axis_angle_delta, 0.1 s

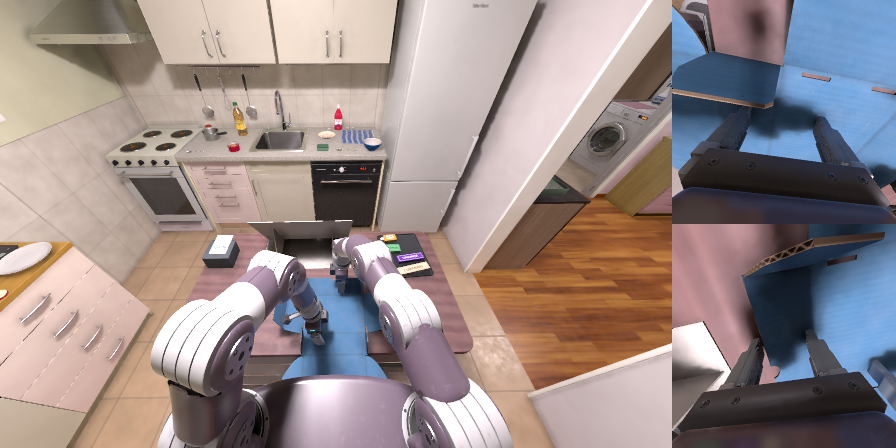R 547 -25 903, -5 0 -100, -100 0 5, 60. L 361 54 897, 0 -17 -99, 100 1 0, 87. Base. Camera 22 -1 1751, 73 0 -69, -1 -100 0

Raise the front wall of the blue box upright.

right position: -0.7 0.1 0.9; rotation: 0.00 1.00 0.01 1.5; gripper: 5.0
left position: 0.0 0.0 -1.0; rotation: -0.72 -0.36 -0.60 0.4; gripper: 8.8
base: 0.0 0.0 0.0
